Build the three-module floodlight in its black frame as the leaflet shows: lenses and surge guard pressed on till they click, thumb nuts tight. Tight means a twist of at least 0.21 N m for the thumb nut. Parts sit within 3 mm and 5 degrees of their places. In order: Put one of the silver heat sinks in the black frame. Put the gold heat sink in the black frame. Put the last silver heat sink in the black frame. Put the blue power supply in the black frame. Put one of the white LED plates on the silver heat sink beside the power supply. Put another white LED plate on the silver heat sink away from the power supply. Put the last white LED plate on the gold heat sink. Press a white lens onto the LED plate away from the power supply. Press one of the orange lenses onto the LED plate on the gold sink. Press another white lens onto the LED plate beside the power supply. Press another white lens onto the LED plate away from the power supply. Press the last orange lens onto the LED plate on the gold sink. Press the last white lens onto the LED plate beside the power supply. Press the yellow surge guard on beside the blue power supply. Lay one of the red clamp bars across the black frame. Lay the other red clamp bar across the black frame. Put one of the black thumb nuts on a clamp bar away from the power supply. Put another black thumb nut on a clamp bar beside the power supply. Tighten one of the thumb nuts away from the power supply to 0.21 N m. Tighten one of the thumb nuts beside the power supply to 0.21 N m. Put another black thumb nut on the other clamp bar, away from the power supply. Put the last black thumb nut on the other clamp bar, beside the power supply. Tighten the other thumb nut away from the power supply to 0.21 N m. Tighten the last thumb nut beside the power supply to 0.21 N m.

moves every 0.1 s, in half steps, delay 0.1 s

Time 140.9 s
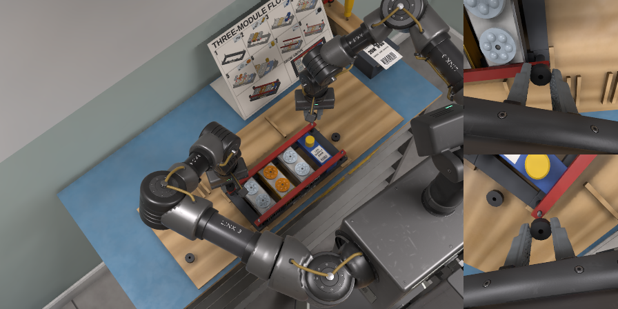C564 R533851449500600500400500499027e582744458 L469855395500600500405500467027e440758350

R501518488
R499516494
R500516498
R500512500
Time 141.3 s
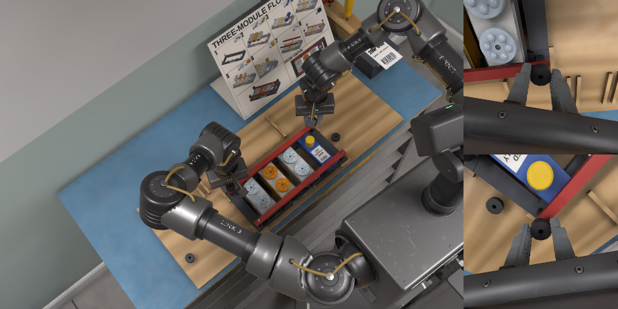C564 R533854447500600500400500498027e580746458 L469855395500600500405500467027e440758350

R500508500
hold
hold
R500502500498544502500 L500504500500542500500
R500502500498588502500 L500504500500586500500e502490504
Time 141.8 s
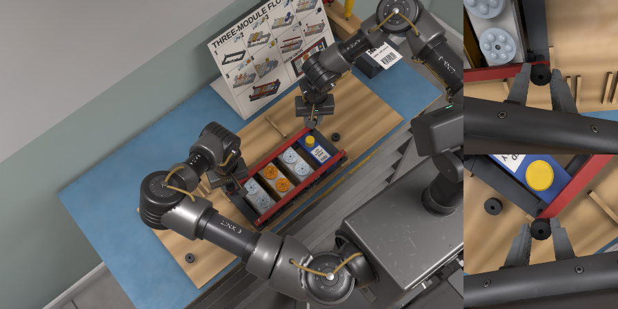C564 R533855447500600500400500498027e580747458 L469855395500600500405500467027e440758350

R500502500500610500500 L500504500500610498500
R500502500500612500500 L500504500500614498500
R500502500500612500500 L500504500500612500500e507484509
R500502500500614500500 L500504500500614500500
